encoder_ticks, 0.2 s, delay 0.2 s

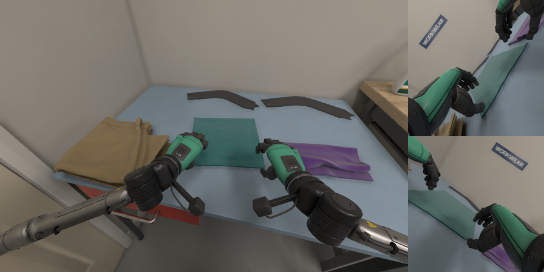R joints 48 63 -64 140 -11 -60 80, 491 -107 854, 55 16 -82, 81 15 57, 45, tips 14 17 125, 21 77 125, 4 77 125, -13 77 122, -27 79 109. L joints 35 53 -50 137 -6 -58 47, 497 88 852, 57 -2 -82, -73 43 -52, 44, tips 15 -17 124, 21 -77 125, 4 -77 126, -12 -77 121, -28 -79 109. Torso joints 173. Base. Head 8 30. Camera 183 13 1222, 73 12 -67, 14 -99 -3
2591,2766,1316,3636,1920,1369,2958,45,14,17,125,21,77,125,4,77,125,-13,77,122,-27,79,109,2449,2647,1483,3612,1985,1386,2582,44,15,-17,124,21,-77,125,4,-77,126,-12,-77,121,-28,-79,109,173,0,0,2048,2139,2389

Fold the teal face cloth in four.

2730,2762,1359,3634,2222,1318,2864,45,15,17,125,21,77,125,4,77,125,-13,77,122,-27,79,109,2585,2613,1523,3608,2246,1253,2489,45,15,-17,124,21,-77,125,4,-77,126,-12,-77,121,-28,-79,109,174,0,0,2048,2139,2389
